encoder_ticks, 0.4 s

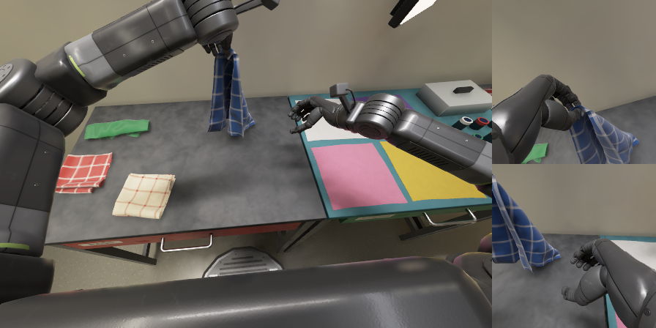R joints 48 68 -54 124 50 -45 83, 466 -186 1013, 15 63 -76, 98 -17 5, 46, tips 15 16 124, 21 78 125, 4 78 125, -13 78 122, -28 80 110. L joints 91 17 -73 96 35 -92 84, 577 0 1170, 38 -11 -92, -91 -20 -35, 0, tips 16 -43 122, 21 -59 126, 4 -58 125, -13 -53 122, -27 -55 109. Torso joints 332. Base. Head -5 56. Camera 71 -8 1411, 54 -5 -84, -9 -100 0
2597,2822,1435,3459,2619,1539,2995,46,15,16,124,21,78,125,4,78,125,-13,78,122,-28,80,110,3089,2238,1216,3143,2441,1000,3002,0,16,-43,122,21,-59,126,4,-58,125,-13,-53,122,-27,-55,109,332,0,0,2048,1991,2684

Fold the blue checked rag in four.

2597,2821,1435,3459,2618,1539,2995,46,15,16,124,21,78,125,4,78,125,-13,78,122,-28,80,109,3128,2200,1232,3150,2406,859,3107,0,16,-52,119,21,-50,122,4,-55,123,-13,-52,122,-27,-55,109,332,0,0,2048,1993,2684
